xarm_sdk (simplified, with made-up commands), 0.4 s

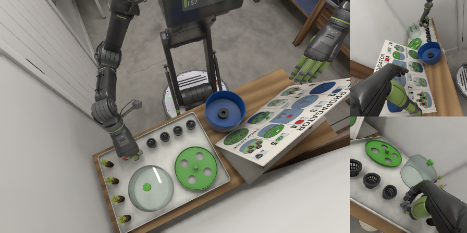R 428 -382 42, 0 0 -100, 98 17 0, 10, tips 15 34 124, 23 59 126, 6 58 126, -10 40 66, -21 39 60. L 363 248 218, 1 1 -100, -60 80 0, 96, tips 15 12 123, 21 -106 124, 4 -106 125, -13 -107 122, -28 -104 102. Base. Camera 654 -213 811, -38 2 -93, 27 96 -9
right.set_servo_cartesian([427.9, -381.9, 42.2, 179.8, -0.1, 100.0])
right.set_gripper_position(87)
right.move_thumb(14.9, 33.8, 124.3)
right.move_index(23.5, 58.6, 125.7)
right.move_middle(6.0, 58.5, 125.7)
right.move_ring(-9.7, 40.2, 66.1)
right.move_little(-21.2, 39.2, 59.7)
left.set_servo_cartesian([362.6, 248.0, 218.2, 180.0, 0.6, -142.9])
left.set_gripper_position(850)
left.move_thumb(15.1, 12.0, 123.1)
left.move_index(21.1, -105.7, 124.2)
left.move_middle(4.0, -106.2, 125.3)
left.move_ring(-12.5, -106.9, 121.5)
left.move_little(-28.1, -104.4, 102.2)
base.move(0.0, 0.0, 0.0)

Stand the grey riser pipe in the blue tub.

right.set_servo_cartesian([427.8, -381.9, 42.2, 179.8, -0.1, 100.0])
right.set_gripper_position(0)
right.move_thumb(15.4, 37.9, 123.1)
right.move_index(23.3, 53.4, 124.6)
right.move_middle(6.0, 53.9, 124.5)
right.move_ring(-9.8, 40.3, 66.2)
right.move_little(-21.1, 39.2, 59.1)
left.set_servo_cartesian([362.8, 247.9, 218.1, 180.0, 0.6, -142.9])
base.move(-0.1, -0.1, 0.0)
